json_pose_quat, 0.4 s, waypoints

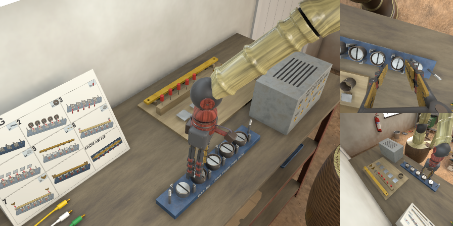R 380 450 929, 1 0 -100, -45 89 0, 55. Base. Camera -99 910 1740, 60 -44 -67, -59 -81 0
{"arm": {"position": [0.380, 0.450, 0.929], "rotation": [0.003, -0.233, 0.972, -0.001], "gripper": 0.055}, "base": [0.000, 0.000, 0.000]}

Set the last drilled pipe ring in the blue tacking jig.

{"arm": {"position": [0.499, 0.346, 0.939], "rotation": [0.001, -0.346, 0.938, -0.001], "gripper": 0.062}}
